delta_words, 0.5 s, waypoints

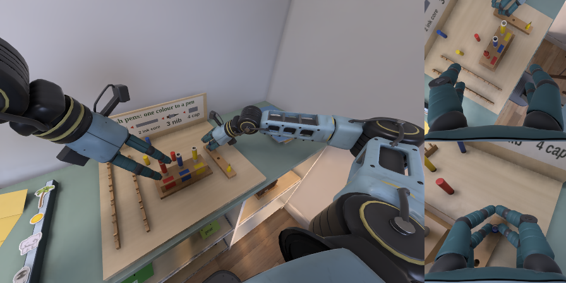R -20 406 454, -62 71 34, 49 0 87, 0, tips 19 -6 131, 19 7 131, -19 12 131, -19 -12 131. L -161 237 218, 21 89 39, 87 1 -49, 112, tips 18 65 131, 19 -65 131, -19 -65 131, -19 65 131. Base. Camera 470, 0 67 75, 100 0 0

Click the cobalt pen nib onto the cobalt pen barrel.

R left 2 up 28 near 4 ccw 1 open 1t500502499i500497499m500496498r500505498 L right 0i500500500m500500500 B500500500
